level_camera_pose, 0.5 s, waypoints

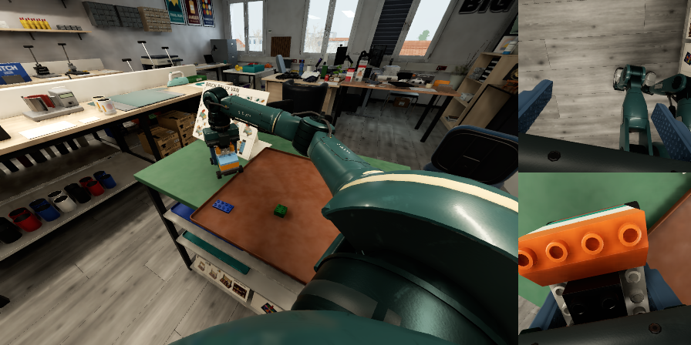R -126 348 542, 0 100 1, 90 -1 43, 63. L -407 276 -142, 0 100 1, 71 0 70, 110. Base. Head -44 37. Camera 1298, 0 60 80, 100 0 0
R469587386500600501590499543063 L398569214500600501571500570110 B500500500 E500500

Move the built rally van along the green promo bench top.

R469587386500600501590499543053 B522506488
